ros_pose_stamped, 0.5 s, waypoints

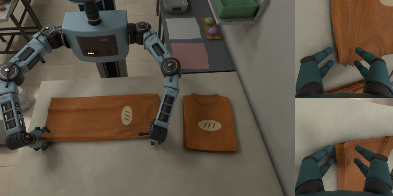R 514 -318 32, -36 0 -93, -93 0 36, 52, tips 19 -34 131, 19 34 131, -19 34 131, -19 -35 131. L 521 276 32, -36 0 -93, -93 0 36, 52, tips 19 34 131, 19 -34 131, -19 -34 131, -19 34 131. Base. Camera 887 210 1023, -51 3 -86, 6 100 0
right_pose: {position: {x: 0.5142, y: -0.3176, z: 0.0316}, orientation: {x: 0.695, y: -0.696, z: -0.130, w: 0.129}}
right_gripper: {position: 0.0522}
right_thumb: {thumb_x: 0.0187, thumb_y: -0.0340, thumb_z: 0.1313}
right_index: {index_x: 0.0186, index_y: 0.0344, index_z: 0.1308}
right_middle: {middle_x: -0.0186, middle_y: 0.0344, middle_z: 0.1311}
right_ring: {ring_x: -0.0186, ring_y: -0.0345, ring_z: 0.1307}
left_pose: {position: {x: 0.5208, y: 0.2759, z: 0.0324}, orientation: {x: 0.695, y: -0.695, z: -0.130, w: 0.130}}
left_gripper: {position: 0.0521}
left_thumb: {thumb_x: 0.0187, thumb_y: 0.0340, thumb_z: 0.1312}
left_index: {index_x: 0.0186, index_y: -0.0344, index_z: 0.1311}
left_middle: {middle_x: -0.0186, middle_y: -0.0344, middle_z: 0.1312}
left_ring: {ring_x: -0.0186, ring_y: 0.0340, ring_z: 0.1312}
base: {forward: 0.0000, left: 0.0000, turn_left: 0.000}

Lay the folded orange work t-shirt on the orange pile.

right_pose: {position: {x: 0.5055, y: -0.3045, z: 0.1199}, orientation: {x: 0.677, y: -0.732, z: -0.052, w: 0.051}}
right_gripper: {position: 0.0526}
right_thumb: {thumb_x: 0.0183, thumb_y: -0.0344, thumb_z: 0.1308}
right_middle: {middle_x: -0.0186, middle_y: 0.0341, middle_z: 0.1311}
right_ring: {ring_x: -0.0186, ring_y: -0.0336, ring_z: 0.1307}
left_pose: {position: {x: 0.5240, y: 0.2647, z: 0.1140}, orientation: {x: 0.729, y: -0.681, z: -0.054, w: 0.052}}
left_thumb: {thumb_x: 0.0187, thumb_y: 0.0345, thumb_z: 0.1311}
left_index: {index_x: 0.0186, index_y: -0.0345, index_z: 0.1312}
left_middle: {middle_x: -0.0186, middle_y: -0.0343, middle_z: 0.1312}
left_ring: {ring_x: -0.0186, ring_y: 0.0339, ring_z: 0.1313}
base: {forward: -0.0002, left: 0.0000, turn_left: 0.000}
